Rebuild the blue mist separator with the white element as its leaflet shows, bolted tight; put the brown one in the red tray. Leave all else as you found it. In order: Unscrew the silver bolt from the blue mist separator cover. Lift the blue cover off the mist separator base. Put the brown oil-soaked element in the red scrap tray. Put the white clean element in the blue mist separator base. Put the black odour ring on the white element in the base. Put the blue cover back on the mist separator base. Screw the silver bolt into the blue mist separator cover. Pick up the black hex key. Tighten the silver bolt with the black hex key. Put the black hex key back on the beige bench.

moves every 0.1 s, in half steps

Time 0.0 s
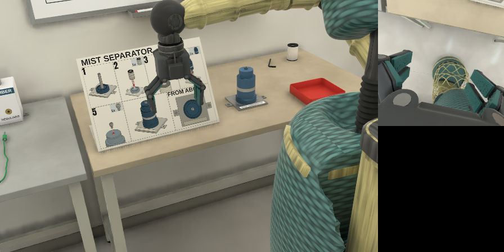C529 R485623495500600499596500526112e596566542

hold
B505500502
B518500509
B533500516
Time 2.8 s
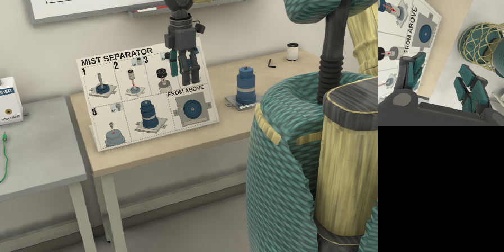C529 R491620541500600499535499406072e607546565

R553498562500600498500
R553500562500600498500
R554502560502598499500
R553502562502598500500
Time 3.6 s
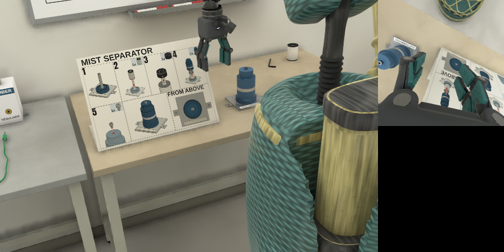C529 R514622568500600499409500458072e627531548

R550510559502596500500e524484475
R550510559502596500500e538510505
R552512560502596499500e537514511
R551516562500594498500e523502497
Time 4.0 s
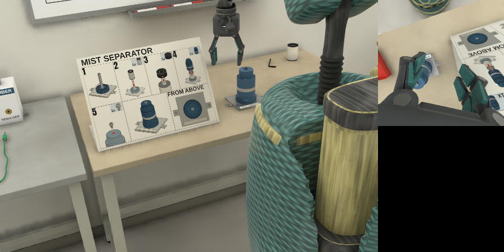C529 R525625582500600499404500529072e634531547

R548514557500594500500e523502497
R548514557502596500500e516496492
R550518559502596499500e518504500
R545516554500590498500e531520518
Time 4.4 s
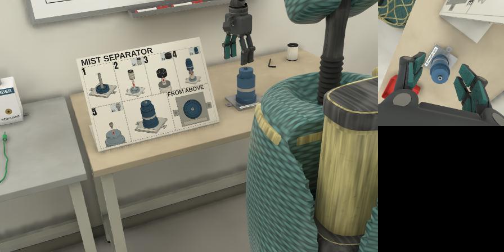C529 R535628594500600500446500584072e639531546

R540514549500580500500e525518516
R532510536500560500500e510502500
R520506521502538499500
R506502508502518499500
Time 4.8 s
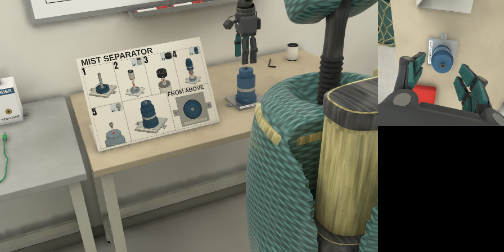C529 R541630601500600500483500598072e642533548

hold
hold
hold
hold
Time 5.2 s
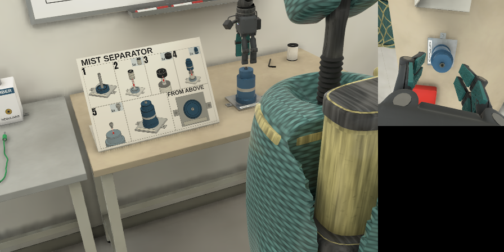C529 R541630601500600500484500599072e642532547

hold
hold
R498500500
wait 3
R501506502500506500460
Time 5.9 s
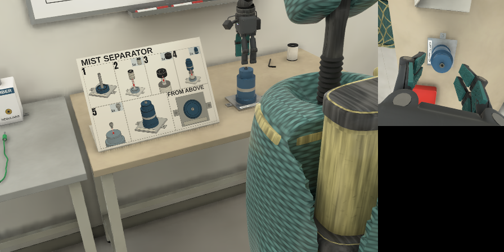C529 R541630601500600500484500599072e641532547

R501512502500512500460
R503520505500514500460
R503524505500514500475
R501524502
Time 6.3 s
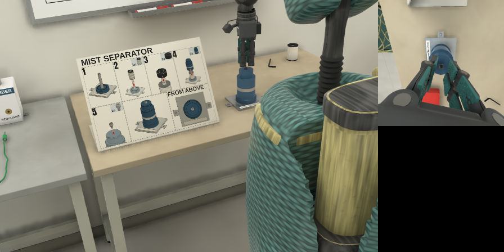C529 R542635602500600500494500600024e640532547

R500522500500504500500
R500518500
R500512500
hold
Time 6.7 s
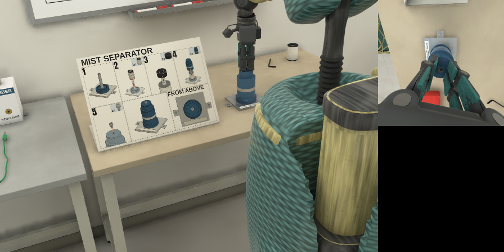C529 R542638602500600500495500600024e639533549

hold
R499500498500500500476
hold
R500500500
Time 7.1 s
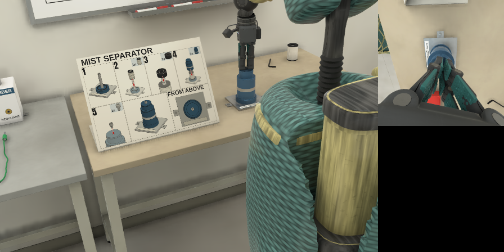C529 R542638602500600500495500600004e639533549

hold
hold
hold
R500500500500450500500
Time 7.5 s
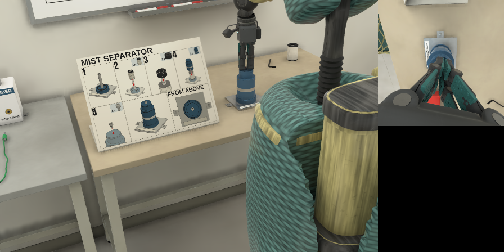C529 R542638602500600500491500600003e639533549

R500500500500400500500
R500500500500382500500
R500500500500382500500
R498500500500384500500
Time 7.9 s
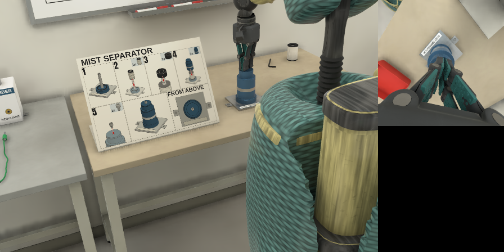C529 R542638602500600500419500559003e648543558

R500500500498384500500
R500500500498386500500
R500500500500390500500
R500500500500390500500
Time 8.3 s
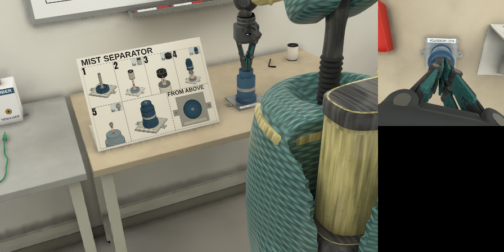C529 R542638602500600500402500479003e654554566

R500500500500390500500e521552532
R500500500498392500500
R500500500498392500500
R500500500500390500500
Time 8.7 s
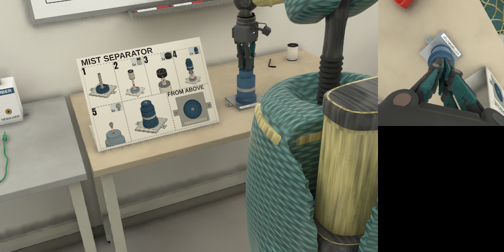C529 R542638602500600500449500414003e657564572

R500500500500390500500
R500500500500390500500
R500500500500390500500
R500500500500392498500e506540520
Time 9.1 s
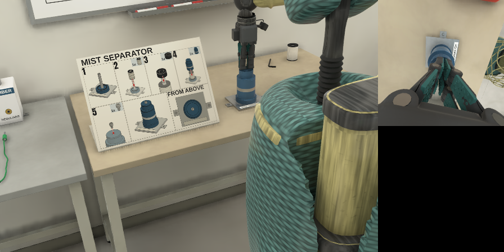C529 R542638602500600500527500404003e660572576

R500500500500392498500
R500500500500394498500
R500500500500396498500
R500500500500394498500
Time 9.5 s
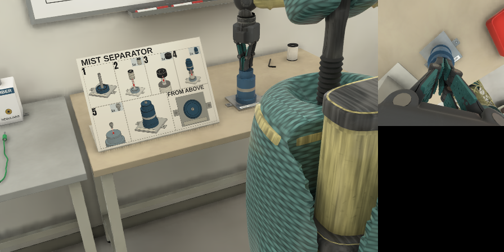C529 R542638602500600500588500452003e661579579

R500500500500394498500
R500500500500396498500
R500500500500396498500e501532515
R500500500500396498500
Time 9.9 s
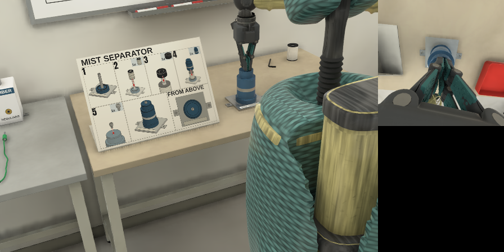C529 R542638602500600500596500527003e661585582

R500500500500396500500
R500500500500420500500
R500500500500464500500
hold
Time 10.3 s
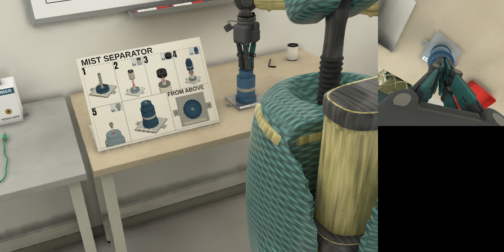C529 R542638602500600500575500567003e661589583

R500500500500500498500
hold
R500500500500500500516
hold
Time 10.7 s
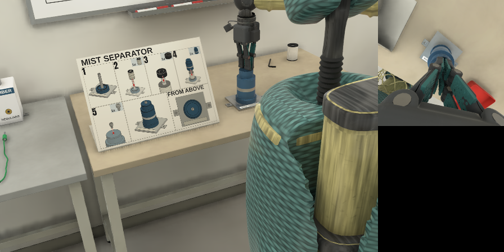C529 R542638602500600500574500567007e661589583

hold
hold
R498500500
R498500500500528500500
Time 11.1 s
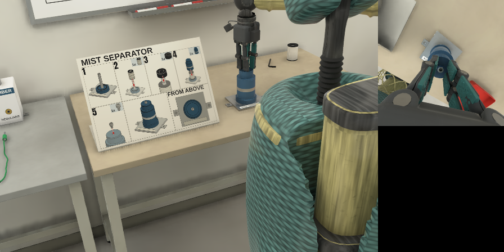C529 R542638602500600500576500565022e661589583

R499502498500570500500
R499500498500596500500
R499498498500604500500e498478491
R500498500500606500500
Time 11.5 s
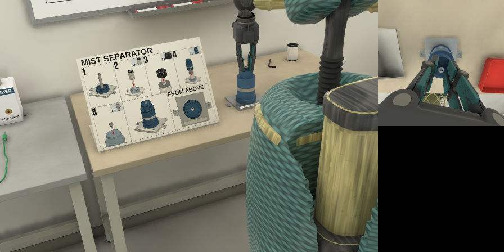C529 R542638602500600500600500501022e661585582

R500500500500604500500
R500498500500604500500
R499498498500604502500
R500500500501606502500
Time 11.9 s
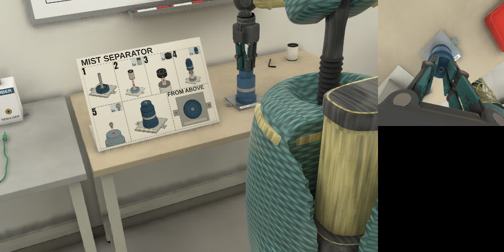C529 R542638602500600500572500430022e660579579

R500500500502606500500
R499498498500608500500
R498498500500608500500e495470486
R500498500500610500500
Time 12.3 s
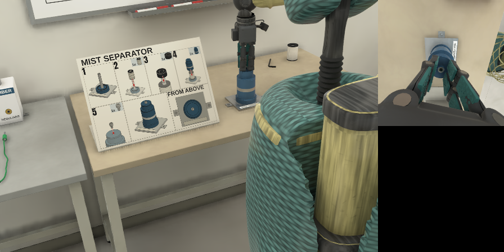C529 R542638602501600500500500400022e659572576

R500500500500610502500
R500498500502610500500
R500498498500610500500
R499498498500608500500
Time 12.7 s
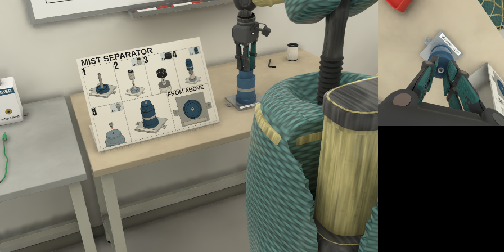C529 R542638602500600499427500432022e657563571

R500500500500610500500
R500498500502610500500
R500498500502608500500
R499498498500610500500
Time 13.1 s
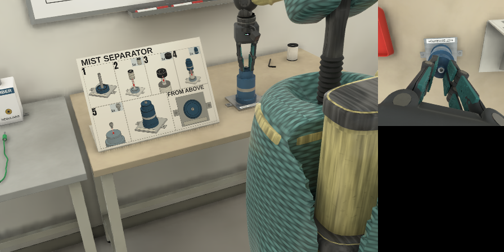C529 R542638602500600500400500507022e654554565

R498500500500612500500
R498500500502614500500
R500498500502614500500e472452462
R500498498500616500500
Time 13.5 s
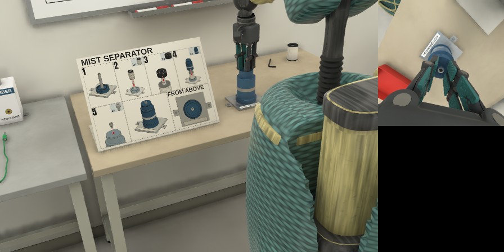C529 R542638602500600500439500579022e647543558

R500500500500618500500
R500498500500606500500
R499496498500560500500
R500498500500518500500
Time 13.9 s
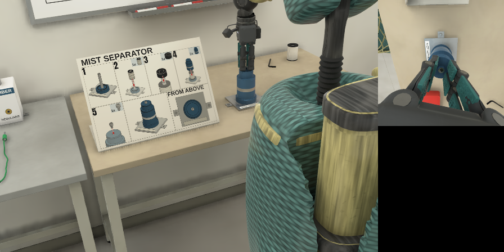C529 R542638602500600500494500600022e640534550

R501502502500502500500
R500500500
R499498498500500500478
hold
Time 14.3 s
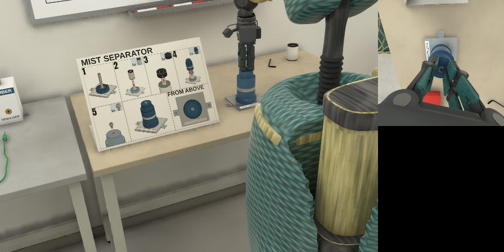C529 R542638602500600499495501600016e640534550

hold
hold
R500502500500484500500
R498502500500440500500
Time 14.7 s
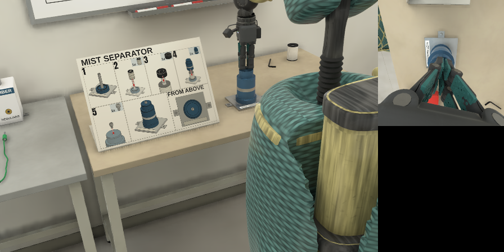C529 R542638602500600500485500599003e640534550

R498500500500400500500
R500500500500384500500
R500500500500382500500
R500500500500384500500
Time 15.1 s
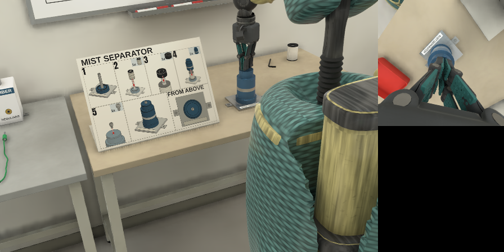C529 R542638602501600500416501555003e648545559

R498500500500386500500
R498500500500386500500
R500500500498390500500
R500500500498390500500
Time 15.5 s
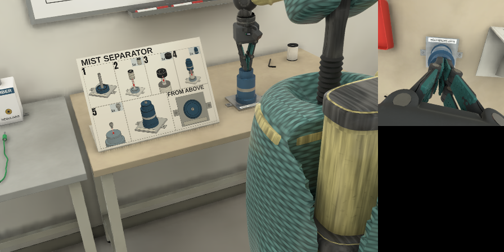C529 R542638602501600500403501475003e654555566

R500500500498390500500
R500500500498390500500e518550529
R500500500498390500500
R500500500498390500500
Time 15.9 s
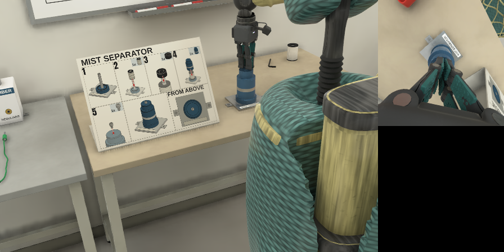C529 R542638602500600500452500412003e658565572

R498500500500390500500
R498500500500392500500
R500500500500390500500
R500500500500390500500e506540520
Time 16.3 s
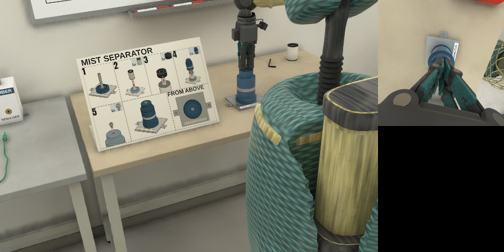C529 R542638602500600500531500405003e660573576

R500500500500392498500
R500500500500394498500
R498500500500396498500
R498500500500396498500
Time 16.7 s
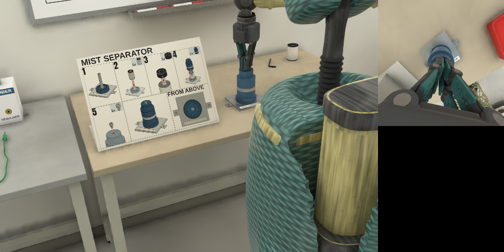C529 R542638602500600500589500455003e661580579

R498500500500396498500e501532515
R500500498500396498500
R500500498500394500500
R500500498500394498500
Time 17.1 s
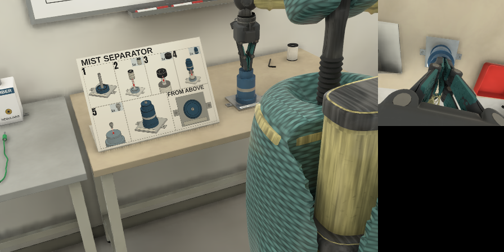C529 R542638602500600500595500531003e661586582

R499500498500398498500
R499500498499432498500
R499500498498472500500
R499500498500494500500
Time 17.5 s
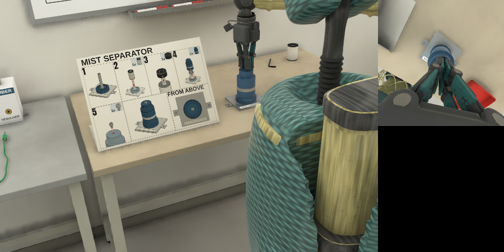C529 R542638602500600500575500566003e661589583

hold
R500500498500500500516
hold
hold
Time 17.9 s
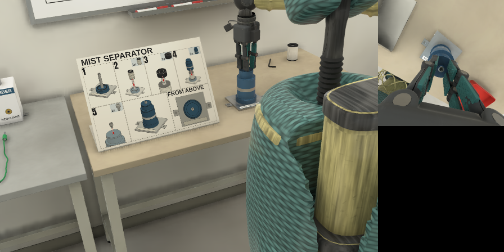C529 R542638602500600500575500566022e661589583

R498500500
R498500500500504500500
R498500500500536500500e500498500
R500502500500576500500
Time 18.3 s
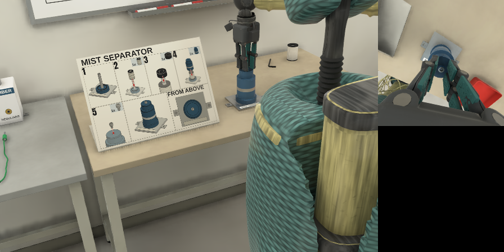C529 R542638602500600500586500552022e661589583

R500502500500598500500
R498500500500604502500
R498498500500604502500
R500500500500604500500
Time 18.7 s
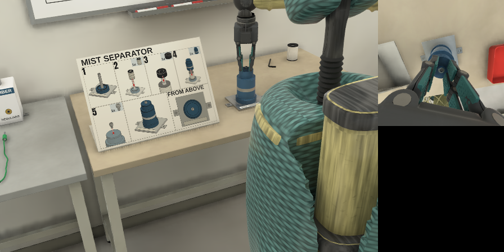C529 R542638602500600500597500477022e661583581

R500498500500604500500
R500498500500604500500e498476489
R500498500500606500500
R500500500502608500500
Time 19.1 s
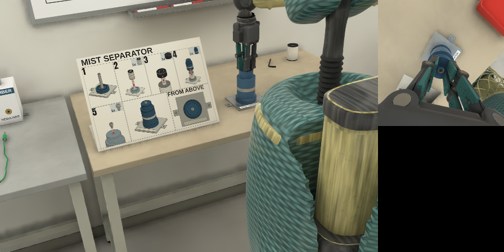C529 R542638602501600500553499415022e660577578

R499498498501608502500
R499498498501608502500
R500500500500608500500
R500500500500610500500
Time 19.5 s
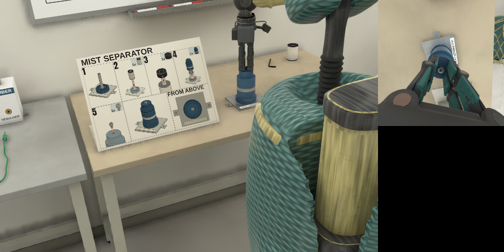C529 R542638602500600500475500403022e659570575

R500498500500610500500
R500498498500608502500e492466480
R500498500500608500500
R500498500500610500500
